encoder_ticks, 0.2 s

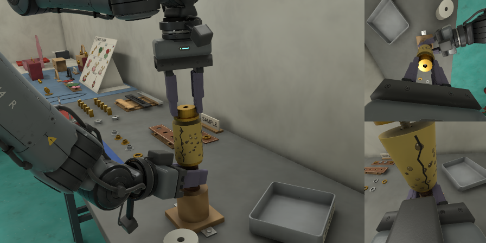R joints -19 2 -27 57 7 31 -2, 308 -54 100, 87 36 -34, 38 -92 0, 34. L joints 7 -6 -63 83 71 -94 69, 303 -58 240, 0 0 -100, -97 23 0, 34. Torso joints 756. Base. Camera 67 -605 417, 36 87 -33, 91 -41 -7
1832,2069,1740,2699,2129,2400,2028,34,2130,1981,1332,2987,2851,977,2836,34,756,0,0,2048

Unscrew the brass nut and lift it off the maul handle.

1832,2069,1741,2699,2128,2401,2029,22,2132,1982,1329,2988,2852,979,2837,45,756,0,0,2048
